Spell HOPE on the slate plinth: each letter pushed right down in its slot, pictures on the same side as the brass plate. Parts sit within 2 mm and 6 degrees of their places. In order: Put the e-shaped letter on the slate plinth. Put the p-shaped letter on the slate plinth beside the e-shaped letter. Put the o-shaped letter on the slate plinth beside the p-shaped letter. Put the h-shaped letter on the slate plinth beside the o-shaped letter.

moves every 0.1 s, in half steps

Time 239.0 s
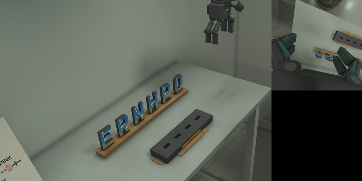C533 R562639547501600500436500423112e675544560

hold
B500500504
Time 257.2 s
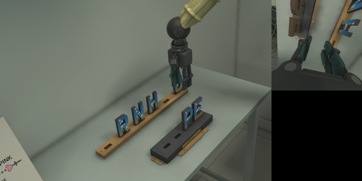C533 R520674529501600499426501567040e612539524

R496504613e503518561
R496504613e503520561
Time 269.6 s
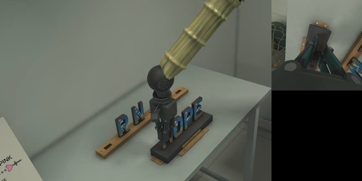C533 R499691469501600500426501567011e587553485

hold
hold
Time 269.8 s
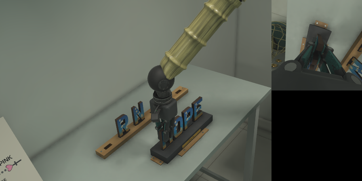C533 R499691469500600500426500567011e587553485

R500510500499500499528
hold
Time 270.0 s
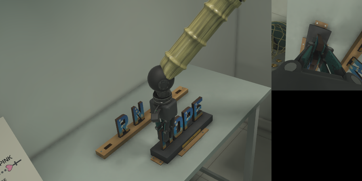C533 R499691469500600500426500567012e587553485

hold
R500500500
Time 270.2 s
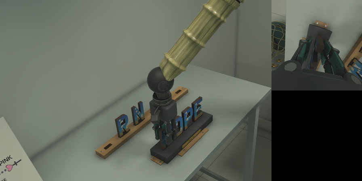C533 R499693469501600500426501567040e586554485

R501492499e502496506
R501480499e510490505
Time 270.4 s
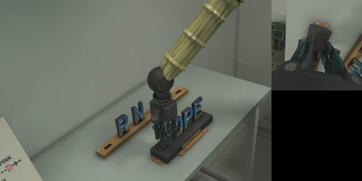C533 R499692469501600500426501567040e586553486

R500462500e520482504
R500434500e532472506
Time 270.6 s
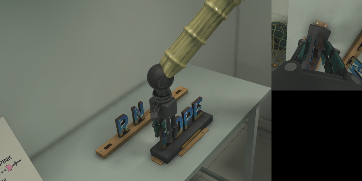C533 R499689469501600500426501567040e588552486

R500412500e541466507
R500404500e545464506
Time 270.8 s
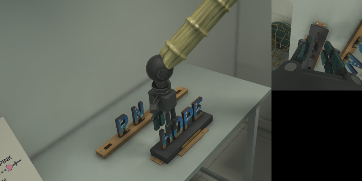C533 R499679469500600500426501567040e593548487

R500410500e542468505
R500428500e534478505
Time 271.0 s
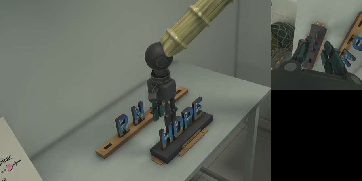C533 R499669469500600500426500567040e597544487

R500448500e522486504
R500474500e511492501
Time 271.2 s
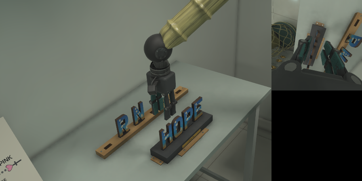C533 R499663469500600500426501567040e600543488

R500492500e503496500
hold
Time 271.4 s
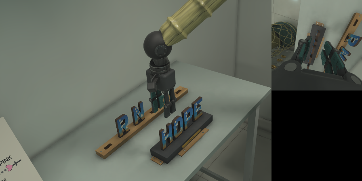C533 R499662469501600500426501567040e600542488

hold
hold
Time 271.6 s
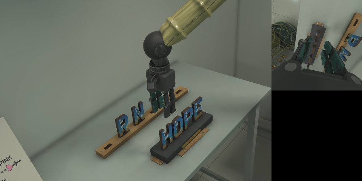C533 R499662469501600500426501567040e600542488

hold
hold
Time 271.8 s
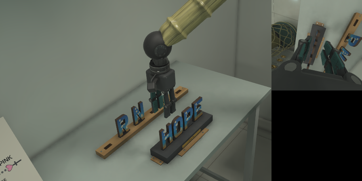C533 R499662469501600500426501567040e600542488

hold
hold
